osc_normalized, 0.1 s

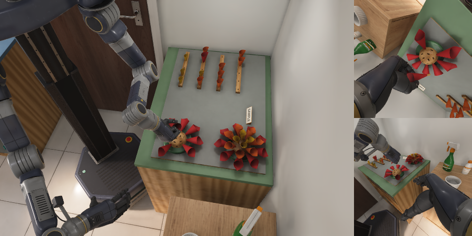R 501 -123 174, -55 42 -72, 52 85 10, 96, tips 15 -12 123, 21 106 124, 4 106 125, -13 107 122, -28 104 102. L 430 239 157, -11 88 -46, -63 30 71, 9, tips 15 -30 123, 16 -63 125, 7 -45 63, -10 -42 56, -22 -41 51. Base. Camera 899 -104 1066, -45 34 -83, 65 76 -5

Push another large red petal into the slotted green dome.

[0.000, -0.004, 0.000, 0.000, 0.000, 0.000, -1.00, 0.000, 0.000, 0.000, 0.000, 0.000, 0.000, 0.000, 0.000, 0.000, 0.000, 0.000, 0.000, 0.000, 0.000, 0.000, 0.080, -0.080, -0.063, 0.020, 0.096, -0.053, 1.00, 0.000, 0.000, 0.000, 0.000, 0.000, 0.000, 0.000, 0.000, 0.000, 0.000, 0.000, 0.000, 0.000, 0.000, 0.000, 0.000, 0.000, 0.000]
